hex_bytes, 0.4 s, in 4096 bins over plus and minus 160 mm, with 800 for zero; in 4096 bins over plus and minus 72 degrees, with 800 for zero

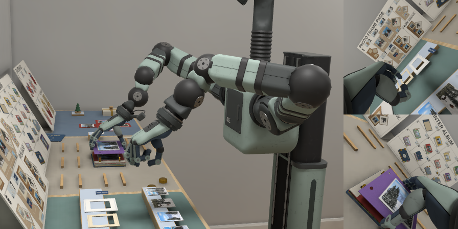R -202 427 1541, -3 100 -2, -97 -3 -25, 81, tips 13 -14 101, 17 94 101, 3 93 103, -10 94 100. L -54 335 1048, -1 100 0, 98 1 22, 9, tips 15 -24 91, 15 -55 92, 5 -37 62, -8 -34 55. Base. Camera 469, 1 19 98, 100 -3 0

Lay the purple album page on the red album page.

8867FB85C8008008000268008008008008008008008008008008008007FB7FF803800800800E44800800800800800800800800800800800800800800800
